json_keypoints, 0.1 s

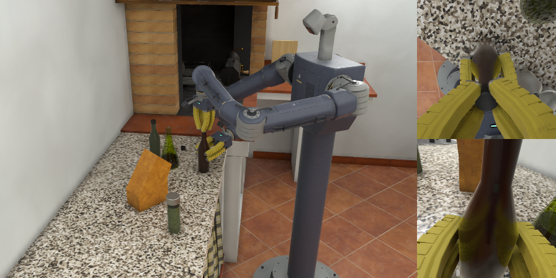R 554 -94 90, 91 35 -24, 36 -93 0, 48. L 542 -99 210, 0 0 -100, 32 -95 0, 7. Camera 1109 1441 932, -32 -85 -42, -93 36 0
{"right": {"points": [445.4, -136.3, 119.0, 541.8, -62.7, 90.0, 566.2, -126.1, 89.9]}, "left": {"points": [541.3, -99.0, 330.1, 545.8, -111.9, 210.2, 537.3, -86.6, 210.1]}}

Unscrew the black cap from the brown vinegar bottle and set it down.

{"right": {"points": [446.6, -136.6, 118.0, 544.7, -67.4, 88.9, 565.6, -122.0, 88.5]}, "left": {"points": [541.3, -99.0, 332.1, 547.6, -106.5, 212.1, 533.6, -91.3, 212.2]}}
